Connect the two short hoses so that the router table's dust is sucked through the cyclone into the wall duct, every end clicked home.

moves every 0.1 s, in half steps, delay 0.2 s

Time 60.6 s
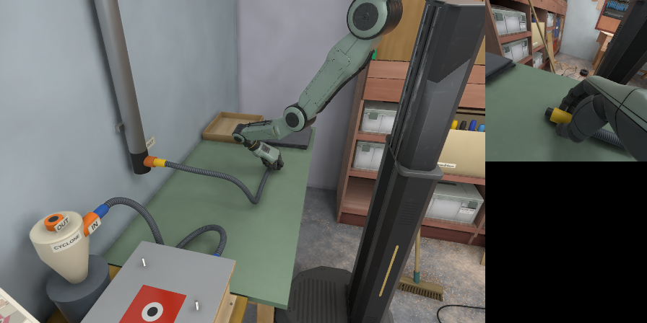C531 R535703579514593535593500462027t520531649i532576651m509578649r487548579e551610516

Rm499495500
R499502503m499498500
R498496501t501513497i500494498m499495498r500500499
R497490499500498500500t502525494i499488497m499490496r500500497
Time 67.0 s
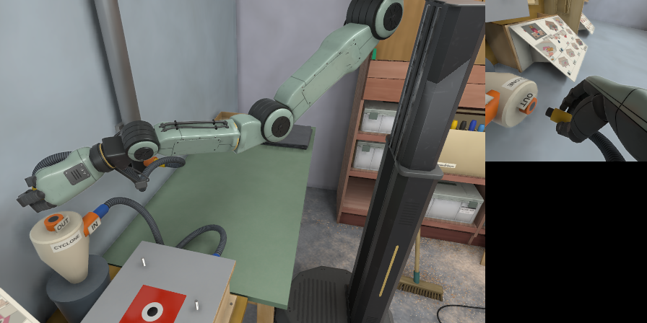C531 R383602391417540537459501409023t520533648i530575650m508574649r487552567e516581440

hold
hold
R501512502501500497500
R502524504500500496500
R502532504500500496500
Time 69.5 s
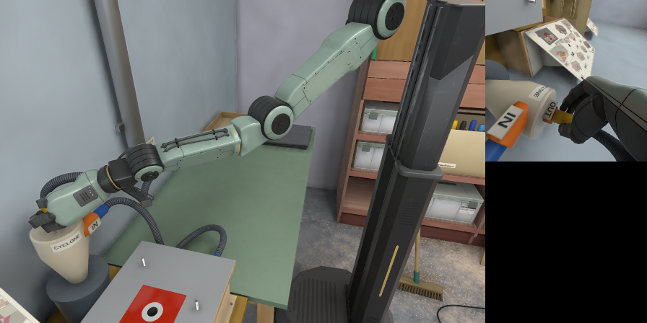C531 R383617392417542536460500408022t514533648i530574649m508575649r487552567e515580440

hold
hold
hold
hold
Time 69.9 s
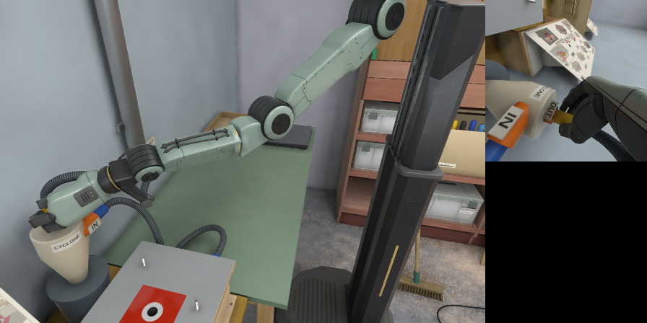C531 R383617392417542536460500408022t513533648i529574649m507575649r487552567e515580440

R496512506
R495490504
R495488504
hold
hold
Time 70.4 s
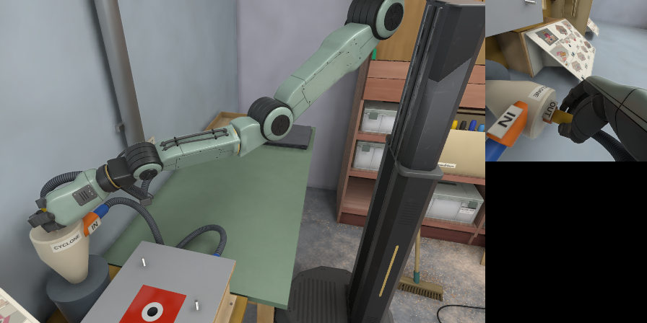C531 R383617392418544537460502408022t515533648i530574649m508575650r487552567e515581440

hold
Rt504529490i498486495
R497494503501500502500t503522493i499489496m500489495
R497498503t501508498i500496499m500496499
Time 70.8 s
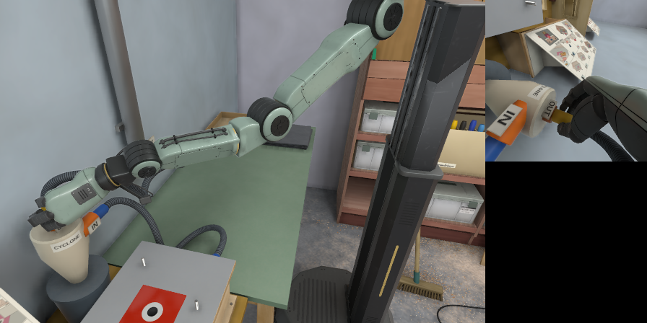C531 R383616392418544537460503408022t517533648i530574650m508575650r487552567e515581440

R497504503t500499500i499500500m500501500
Ri499501500
R497504503m500501500
Rt501500500i500501500m500501500
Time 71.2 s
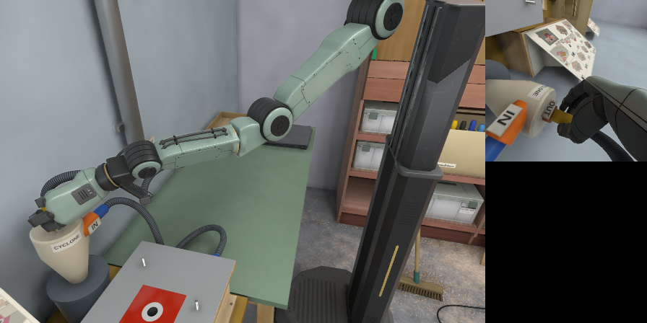C531 R383617392418544537460502408025t517531648i531575650m508575650r487552567e515581440

Rt500498500i500503500m500503500
Rt501494500i500508500m500509500r500498503
Rt502491500i501513500m500511500r500497507
Rt502494500m500509500r500497508
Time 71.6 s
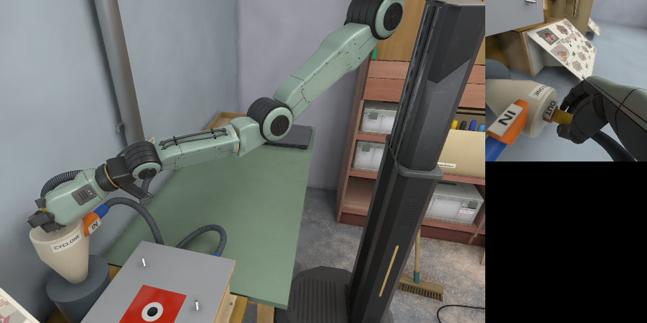C531 R383617392418544537460502408028t517530648i530578650m508577650r487552567e515580440

Rt502498500i500505500r500498507
R502500499r500500505
R506500498i500499500r500500504
R513498494
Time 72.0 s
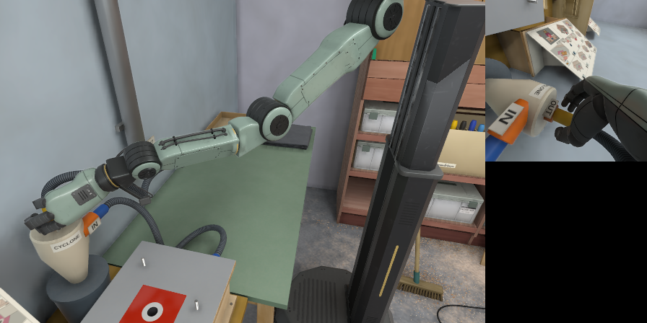C531 R382617392418544537460503409047t519523648i531590650m508588650r487548576e515580440

R526492489
R540488487t500498500i500502500m500502500
R555486492t500494500i500506500m500506500
R566484498t500491500i500509500m500509500
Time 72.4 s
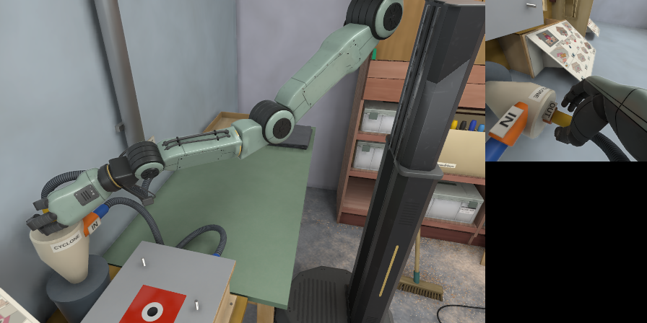C531 R385616391418544537460502408046t519523648i531589650m508589650r487548579e518583440

R575488512t500490500i500509500m500510500
R576492524i500506500
R573496528
R567498530
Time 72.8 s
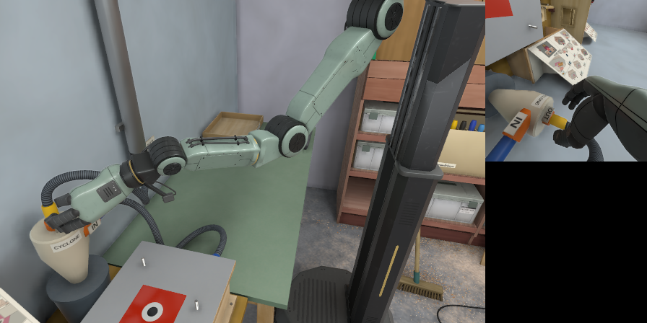C531 R400613391418544537460502408063t519515648i531597650m508598650r487548579e529596443

R552502525
R534502518
R517500510
R504500505
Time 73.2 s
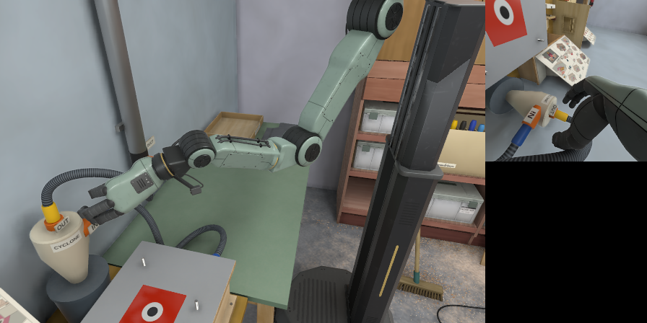C531 R414613396418544537460502408070t519512648i531600650m508601650r487548579e541606449

hold
hold
hold
R502500499t500501500m500499500
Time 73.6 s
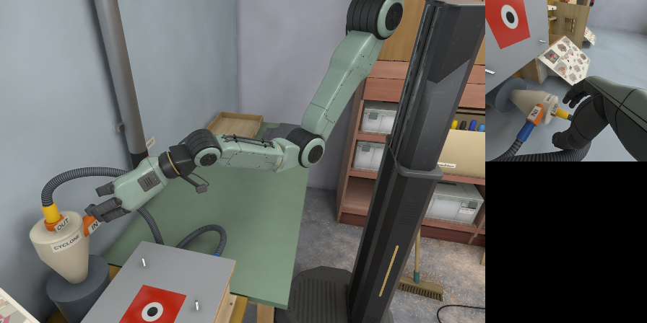C531 R416613398418544537460502408070t519512648i531600650m508601650r487548579e542608450

R512500497t500497500i500503500m500503500
R523500492t500493500i500507500m500506500
R539500485t501490500i500510500m500510500
R559498479
R578498473
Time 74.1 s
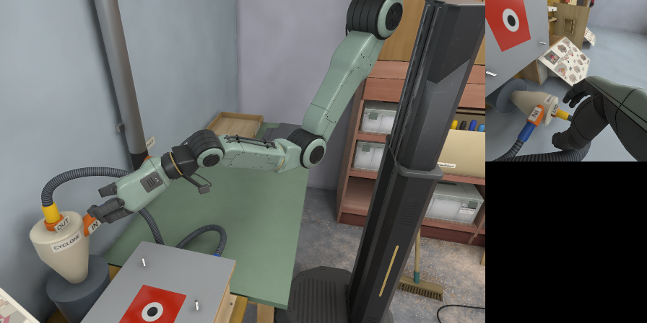C531 R419613397418544537460503408074t519510648i531603650m508603650r487548579e544609450

R590500470t500498500
R593500469
R594500466
R594500466
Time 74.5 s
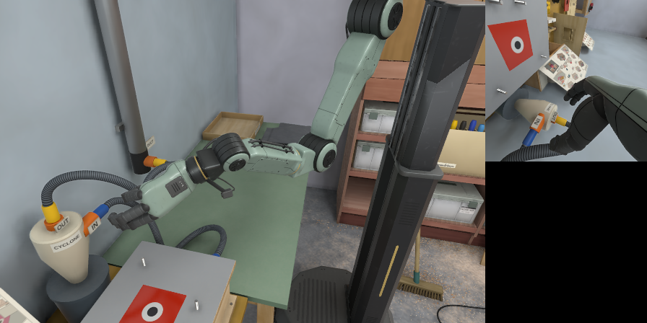C531 R435613391418544537460502408089t520502648i531611650m508611650r487548579e554613451

R591500468
R580500472
R566500476
R545500483
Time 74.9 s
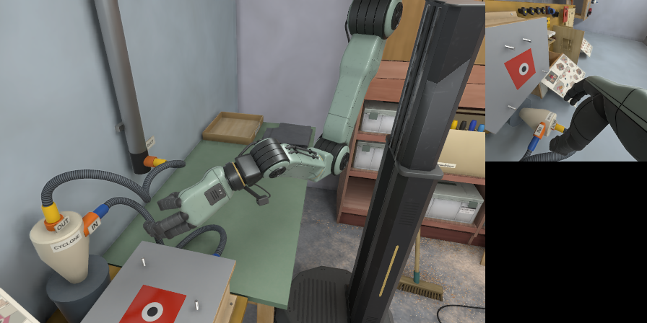C531 R456613384418543537460502408090t519502648i531611650m508611650r487548579e564617452

R527500491
R512500497
hold
hold
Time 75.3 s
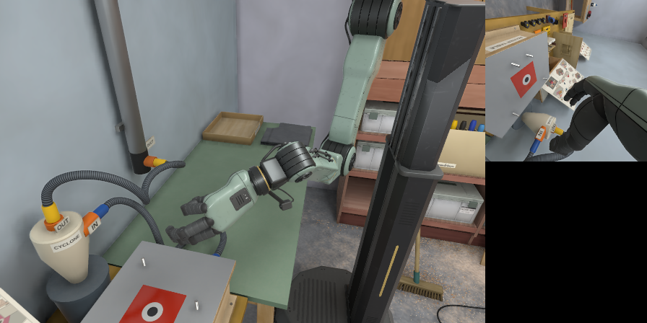C531 R467613380418543537460502408090t519502648i531611650m508611650r487548579e569618452

R500500500
hold
hold
hold
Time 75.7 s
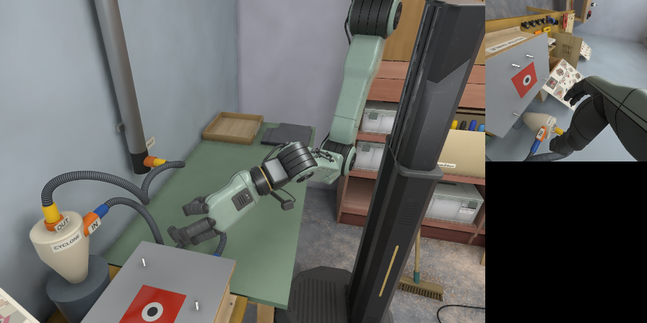C531 R467613380418544537460502409090t519502648i531611650m508611650r487548579e569618452

hold
hold
hold
hold
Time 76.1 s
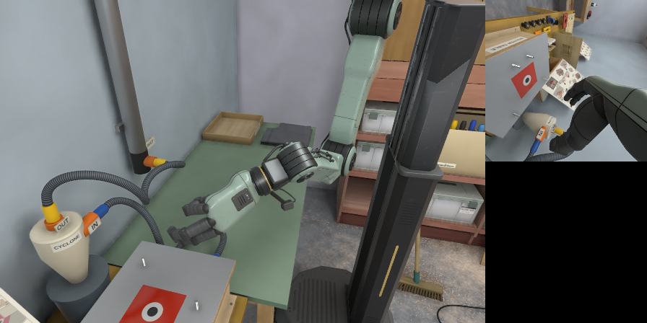C531 R467613380418544537460502409090t519502648i531611650m508611650r487548579e569618452

hold
hold
hold
hold
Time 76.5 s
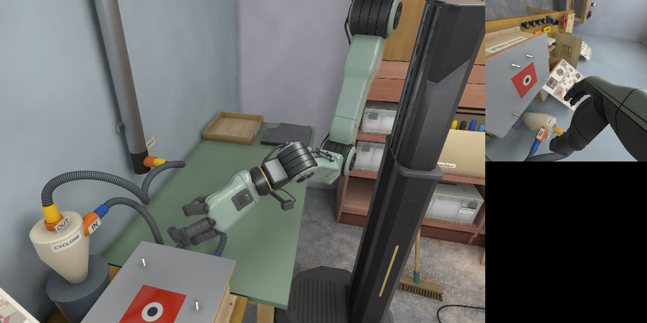C531 R467613380418544537460502409090t519502648i531611650m508611650r487548579e569618452

done
